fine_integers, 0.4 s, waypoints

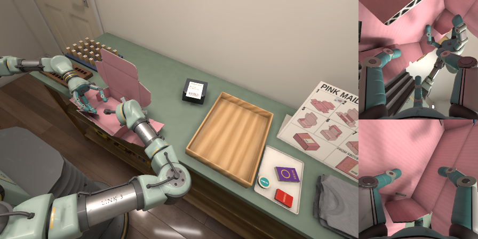R 544 -78 38, 42 49 -76, 88 -4 47, 93, tips 0 -48 145, 47 27 147, -52 33 146. L 459 46 83, -19 -87 -45, 88 -35 30, 84, tips 0 50 147, 42 -25 147, -44 -26 147. Base. Camera 198 -498 680, 54 25 -80, 50 -87 7
54392,-7781,3825,-19725,-21655,-10810,9270,0,-4759,14491,4670,2701,14667,-5169,3335,14634,45911,4627,8340,18951,10431,-8750,8417,0,5045,14672,4221,-2454,14659,-4405,-2567,14673,0,0,0

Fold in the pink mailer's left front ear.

54528,-7572,2690,-19813,-21626,-10835,9524,0,-5633,14637,4698,2672,14667,-4983,2818,14693,48087,10232,11303,16282,13474,-6510,8385,0,5110,14692,4360,-2596,14658,-4444,-2555,14704,5,-63,-2
